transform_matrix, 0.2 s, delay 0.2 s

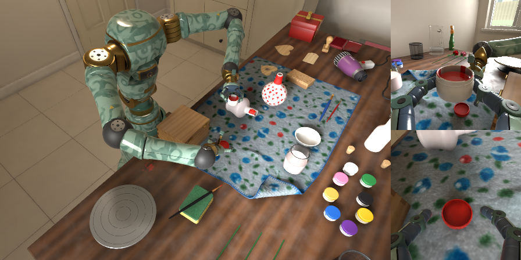R 490 -45 786, -13 83 -54, 99 14 -4, 50, tips 0 -30 96, 0 30 97. L 453 55 895, 59 -81 0, -81 -59 -1, 28, tips 0 19 96, 0 -20 96. Camera 751 -527 1463, -41 52 -75, 79 62 0
right matrix: -0.043 0.990 -0.134 0.490 0.544 0.136 0.828 -0.045 0.838 -0.037 -0.544 0.786; gripper: 0.050; thumb: 0.000 -0.030 0.096; index: 0.000 0.030 0.097
left matrix: -0.004 -0.811 0.585 0.453 -0.003 -0.585 -0.811 0.055 1.000 -0.005 0.001 0.895; gripper: 0.028; thumb: 0.000 0.019 0.096; index: 0.000 -0.020 0.096

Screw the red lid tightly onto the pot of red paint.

right matrix: -0.015 0.987 -0.160 0.488 0.550 0.142 0.823 -0.037 0.835 -0.076 -0.545 0.768; thumb: 0.000 -0.031 0.096
left matrix: -0.004 -0.811 0.585 0.453 -0.002 -0.585 -0.811 0.055 1.000 -0.005 0.001 0.895; gripper: 0.013; thumb: 0.000 -0.010 0.080; index: 0.000 0.020 0.069
